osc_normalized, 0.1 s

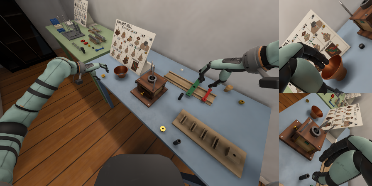R 403 -248 262, 1 -1 -100, 82 58 0, 21, tips 13 23 104, 18 57 105, 3 56 105. L 593 218 130, 25 -26 -93, -66 66 -36, 57, tips 13 0 104, 17 -69 105, 3 -70 105. Base. Head 0 43. Camera 166 0 514, 60 0 -80, 0 -100 0

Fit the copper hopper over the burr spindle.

[-0.001, -0.002, 0.000, 0.000, 0.000, 0.000, 0.47, 0.000, 0.000, 0.000, 0.000, 0.000, 0.000, 0.000, 0.000, 0.000, 0.106, -0.051, -0.072, -0.029, -0.050, 0.037, 0.01, 0.000, -0.017, 0.000, 0.000, -0.015, -0.001, 0.000, -0.022, 0.000, 0.000, 0.000, 0.000, 0.000, 0.000]
